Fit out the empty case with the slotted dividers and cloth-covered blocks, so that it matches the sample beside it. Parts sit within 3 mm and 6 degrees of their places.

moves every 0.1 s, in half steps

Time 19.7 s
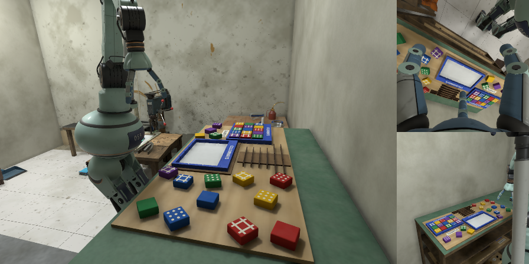C517 R447524451500600499528500596142t500418647i571541647m429541647e412416517

hold
B501498500
B505492501
B510484501
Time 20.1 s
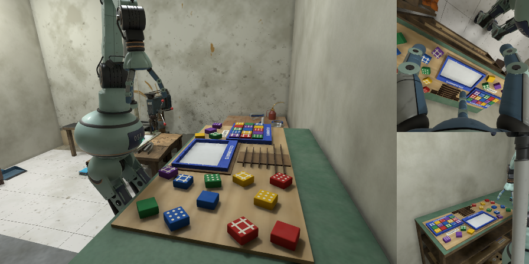C517 R448524449500600499528501596142t500418647i571541647m429541647e412416515

B515477501
B518472502
B520470502
B520468502
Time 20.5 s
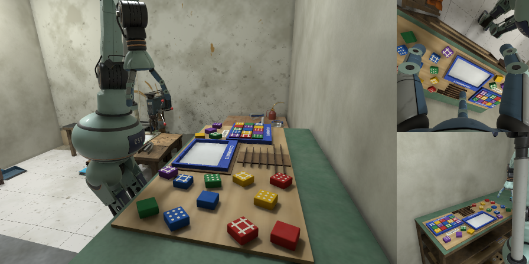C517 R452524435500600499527500596142t500418647i571541647m429541647e416416502

B519469502
B517473502
B514478502
B510485501
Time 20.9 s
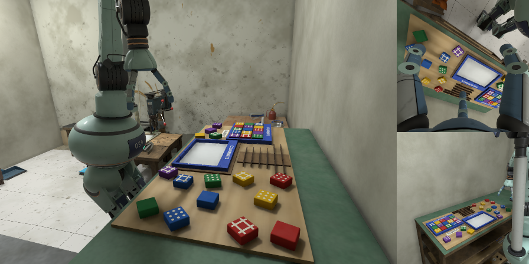C517 R457524422500600500527500596142t500418647i571541647m429541647e420416489

B505493501
hold
hold
hold
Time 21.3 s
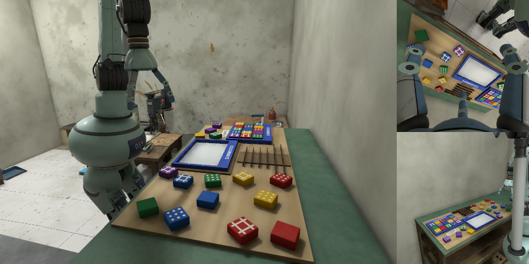C517 R457524422500600499527500596142t500418647i571541647m429541647e421416487

hold
hold
hold
R504500502500502500500t500501500i499500500m501500500
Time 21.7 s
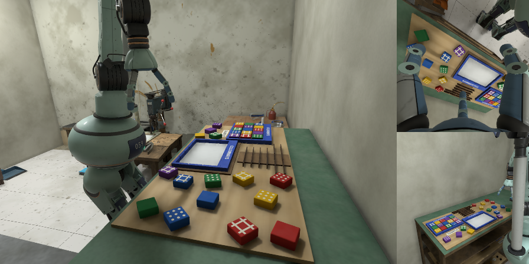C517 R457524421500600499527500596142t500418647i571541647m429541647e421416487

R522506504500508500500t500512500i490494500m510494500
R546514506500516500500
R570520510500526500500t500510499i491495499m509495499
R588524514500534500500t500507499i491495499m509495499
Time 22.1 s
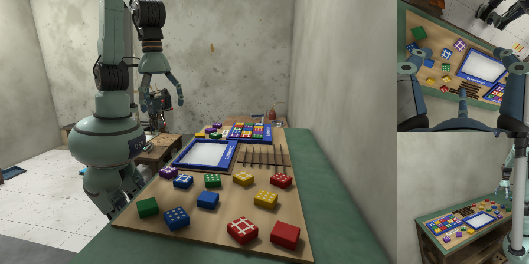C517 R469527423500600499541501591121t500431647i559534647m441534647e424417483

R598526514500536500500t500506500i490495500m510495500
R598528514500536498500t500506500i490494500m510494500
R598528516500538498500t500506500i489494500m511494500
R600528516500538498500t500507500i490494500m510494500
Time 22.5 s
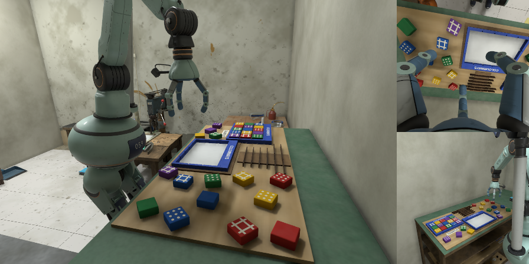C517 R490533427499600499565501576097t500439646i547527647m453527647e435422477

R598528516500536498500t500508500i490494500m510494500
R598528514500538498500t500508500i490494500m510494500
R598530514500538498500t500509500i490494500m510494500
R598530514500536498500t500509500i490494500m510494500
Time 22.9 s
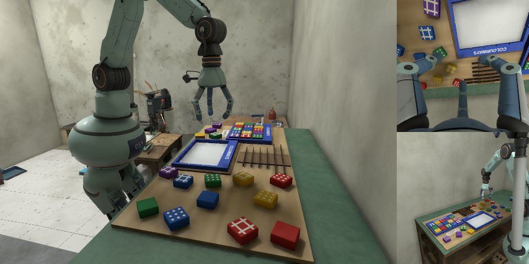C517 R511540431499600500583501555072t500449646i535520647m465520647e449429472

R598532514500538498500t500511500i490494500m510494500
R600534516500538498500t500512500i490494500m511494500
R598534516500538498500t500512500i489494500m511494500
R596534514500538498500t500512500i489494500m511494500
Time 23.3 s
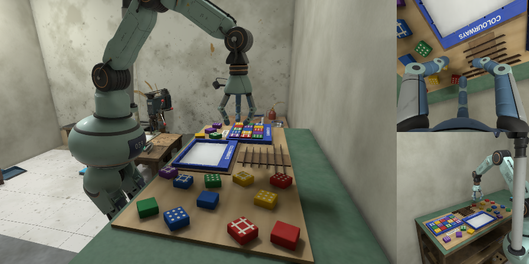C517 R533547435499600500596501529044t500464647i523514647m477513647e464440469

R596538514500538498500t500512500i494496500m505497500
R596540514500536498500t500512500i495497500m505497500
R594542514500536498500t500512500i497498500
R590546512498538498500t500505498i490494496m510494496
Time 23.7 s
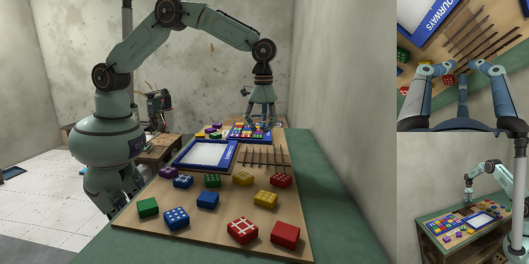C517 R554555438499600500600501502024t500479647i517510647m483510647e478457468

R586554512498538498500t500504500i499499500m501499500
R584562512500536498500t500506497i492495496m508495496
R570568508500530498500t500513495i486492492m514492492
R554572506500524498500t500500501i503502501m497502501
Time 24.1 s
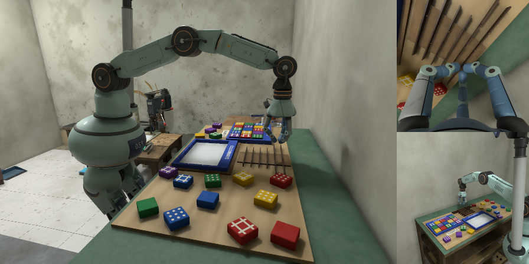C517 R570569441499600500597501477002t500488643i506503642m493503642e490480467

R532560504500514498500
R514546502
R504522498
R500510498
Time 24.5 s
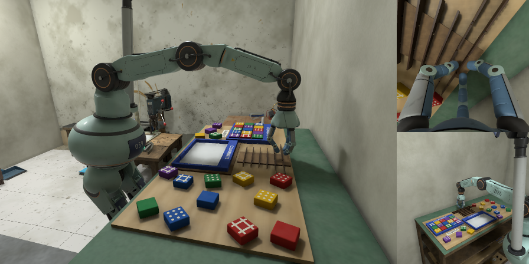C517 R573577441500600500596500473020t500482646i516509646m484509646e493493467

hold
R500500500
hold
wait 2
R502510496
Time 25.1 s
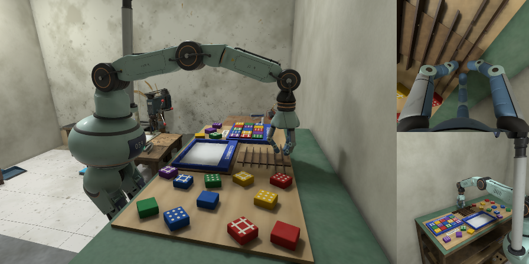C517 R573577441500600500596500473021t500482646i516509646m484509646e493492467

R504518494
R502524494
R502522498
R500514500
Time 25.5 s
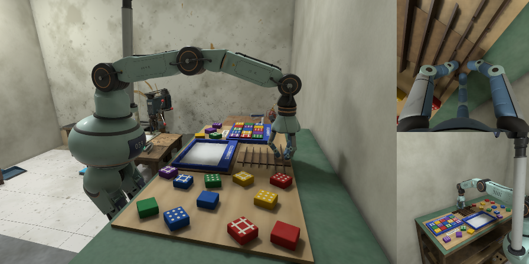C517 R574581440500600500596500473021t500482647i516509646m484509646e494497467

hold
hold
Rt500505500i496498500m503498500
hold
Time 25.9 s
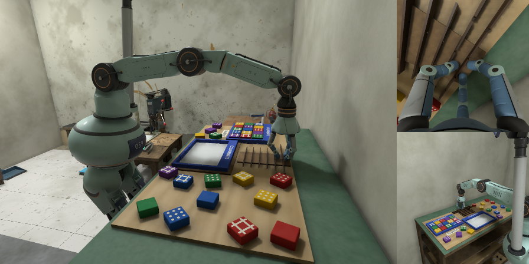C517 R574582440500600500596500473020t500482647i515509646m484509646e494497467

Rt500505500m504498500
Rt500505500i496498500m504498500
Rt500505500i496498500m504498500
Rt500505500i496498500m504498500
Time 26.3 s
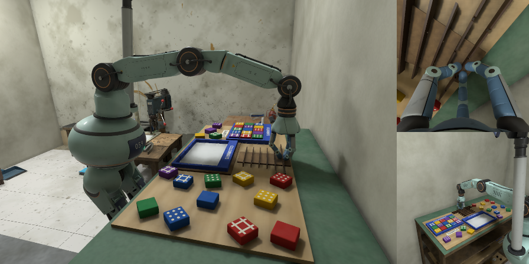C517 R574582440500600500596500473008t500489647i511507647m489507646e494497467

Rt500500499i496497500m504497500
Rt500499500i496497500m500499500
R500502500i495496500m499500500
Rt500501499i498498499m501499499
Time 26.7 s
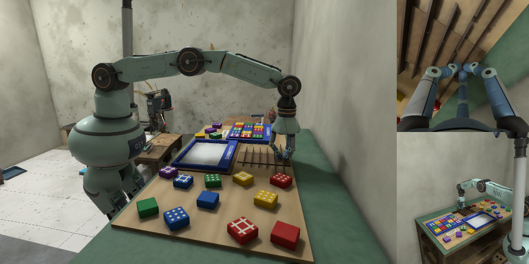C517 R574582440500600500596500473005t500488647i507505647m490506647e494497467

Rt500511494i488492491m514492492
Rt500521488i477486481m525486482
Rt500526483i471482473m530483474
Ri472483474
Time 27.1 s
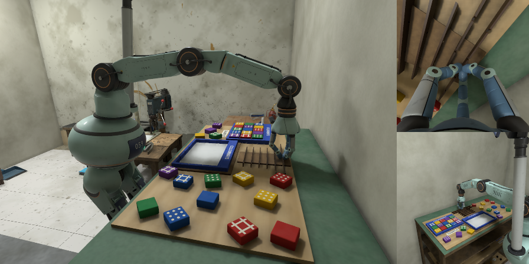C517 R574583440500600500596500473000t500491646i505504646m495504645e494497467

R500496500
R500490500
R500476500
R498460500
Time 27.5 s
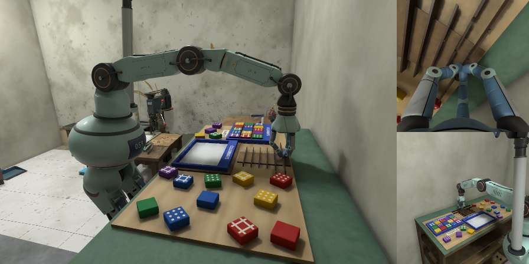C517 R574580440500600500596500473000t500491646i505504645m495504645e494496467

R482456506
R454464514
R424478524
R404490530
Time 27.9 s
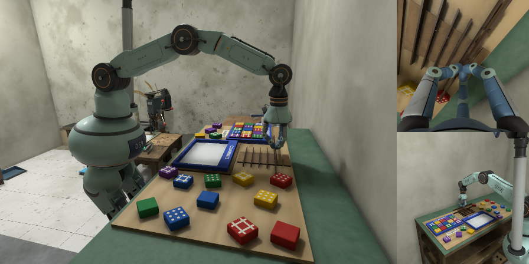C517 R567573442500600500596499473000t500491646i505504645m495504645e489475468

R394496532
R392500532
R392500532
R394500532
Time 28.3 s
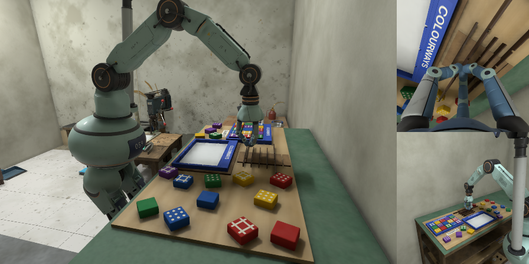C517 R542572449501600499596499473000t500491645i505504645m495504645e478454472

R394502532
R392502532
R392500532
R394500532
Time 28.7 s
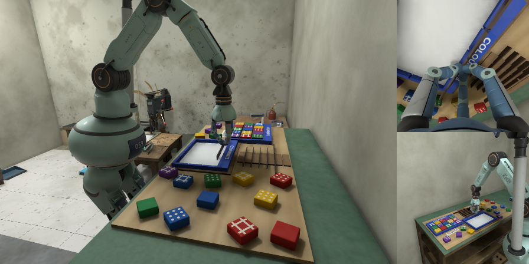C517 R518572456501600500596499473000t500491645i505504645m495504645e468441475

R400500530
R408502528
R426508522
R456518514
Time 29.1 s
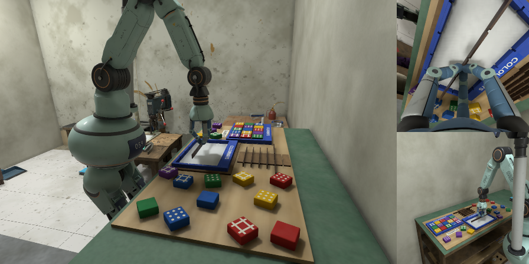C517 R499573462501600500596499473000t500491645i505504645m495504645e460434477

R482518506
R496512500
R500504500
hold
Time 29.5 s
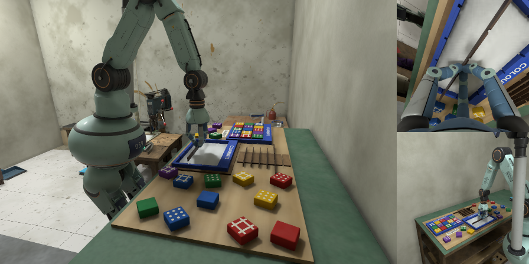C517 R496576462500600500596500473000t500491645i505504645m495504645e461435476

hold
hold
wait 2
R502502500502500500500
R504506504504502500500
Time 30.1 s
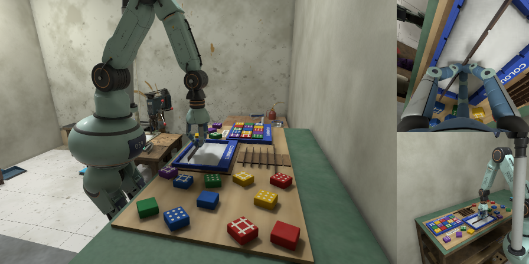C517 R497576462500600500596500473000t500491645i505504645m495504645e461436476

R506508506506502500500
R504506504506500500500
R502504502
R498504500
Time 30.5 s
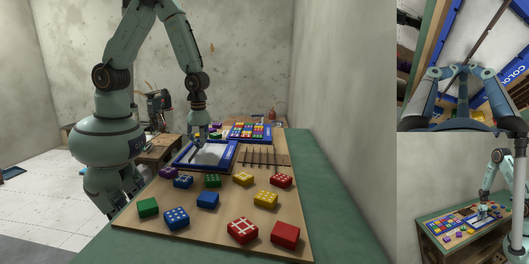C517 R497578463500600504596501472000t500491645i505504645m495504645e462437475

R498504500
R498504500
R496504500
R496504500498500500500
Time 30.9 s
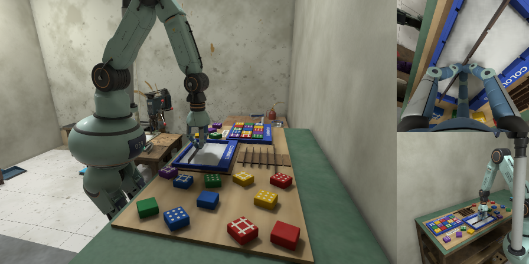C517 R497578463500600504596501472000t500491645i505504645m495504645e463437475

R500504500496500500500
R502504502496500500500
R502504500
R502504498498502502500
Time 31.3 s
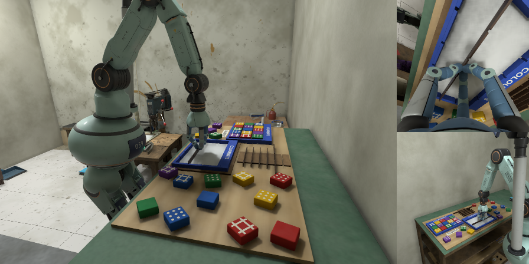C517 R497579463500600501596501472000t500491645i505504645m495504645e463438476

hold
R502502500498500500500
R502502500
R502506500
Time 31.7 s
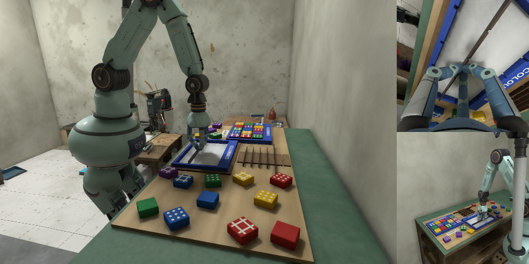C517 R497580463499600500596501472000t500491646i505504645m495504645e464438476

R500510500
R500512502
R500512502
R500508500
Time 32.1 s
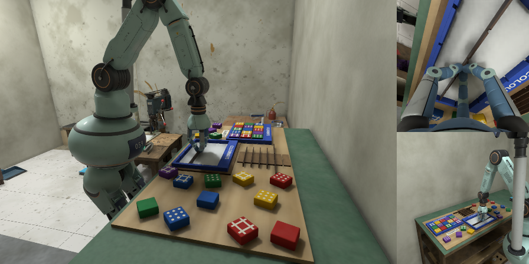C517 R497582463499600500596501472000t500491645i505504645m495504645e466440475

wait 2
Rt500523485i473483476m526484477
Rt500511494i486491490m514492491
Rt500499500i500500501m500500501
Rt500498500i502501500m498501500
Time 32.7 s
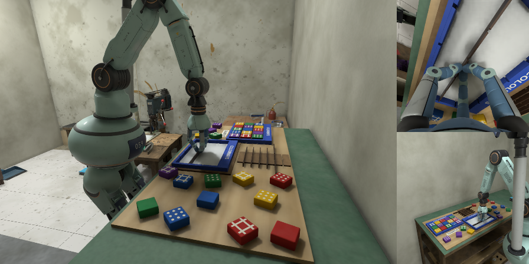C517 R497582463500600500596501472000t500490646i506504646m494504646e466440475

Rt500496500i503502500m497502500
Rt500493499i508504499m493504499
Rt500491500i508504500m493504500
Rt500495501m493503501
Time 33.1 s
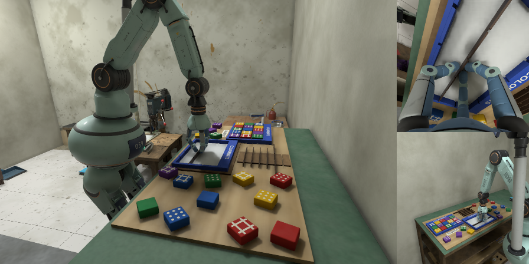C517 R497582463499600500596501472014t500482646i512508646m488508645e466440475

Rt500499501i504502501
R500486500
R500466500
R512460496i501500500
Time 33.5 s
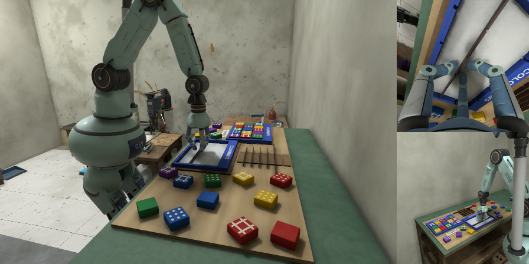C517 R497579463500600500596501472021t500481647i515510647m484509646e464437476

R534464490
R560476482
R584490472
R596498468
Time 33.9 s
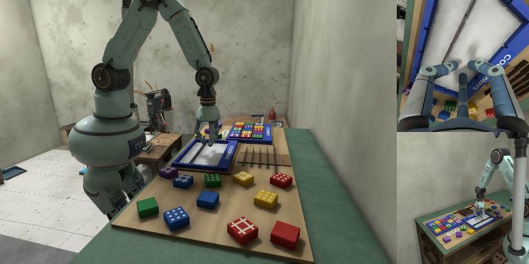C517 R509573460499600500596501472021t500481647i516510646m484509646e465439476

R600500468
R600500470
R598502470
R600502468
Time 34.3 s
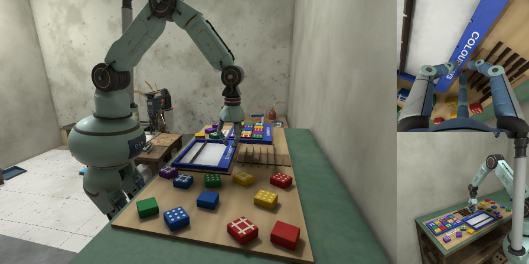C517 R531573453499600500596501472021t500481647i516510646m484509646e474449473

R600502468
R602500468498498498500
R600500468
R596502470
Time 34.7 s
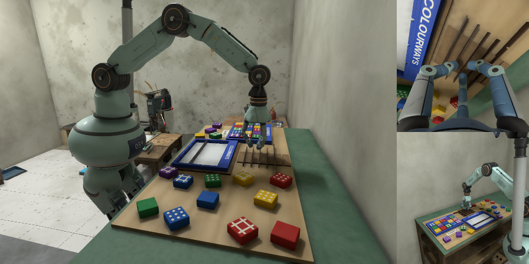C517 R553573447499600500596501473021t500481647i516510646m484509646e484465470

R588506472
R566510478
R534518488
R514516496
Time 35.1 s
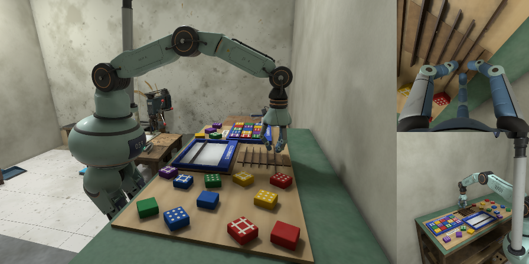C517 R567576442499600500596501473021t500481647i516510646m484509646e491481468

R504508498
R502504500500500498500
hold
R500500500
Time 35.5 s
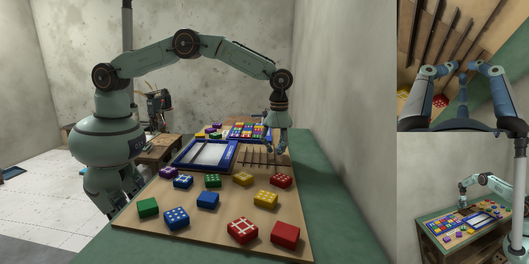C517 R567577442500600500596500472021t500481647i516510646m484509646e491482468

hold
hold
R500512500
R500522500
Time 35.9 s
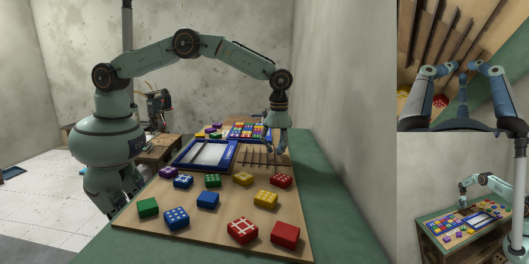C517 R567578442500600500596500473021t500481647i516510646m484509646e491482468

R500526500
R500522500
R498514500
hold
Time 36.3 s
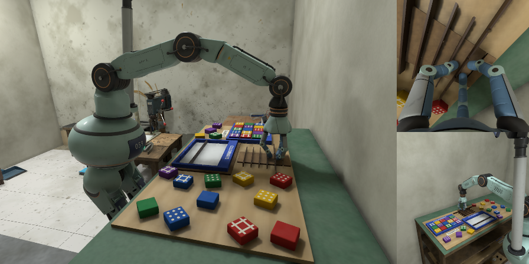C517 R567583442500600500596500473021t500481647i516510646m484509646e492485467

hold
hold
Rt500505500i496497500m503498500
hold
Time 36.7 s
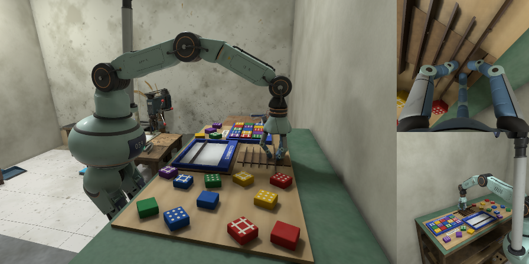C517 R567583442500600500596500473020t500482647i515509647m485509646e492485467

Rt500505500i496497500m504498500
Rt500505500i496498500m504498500
Rt500505500i496498500m504498500
Rt500505500i495498500m504498500
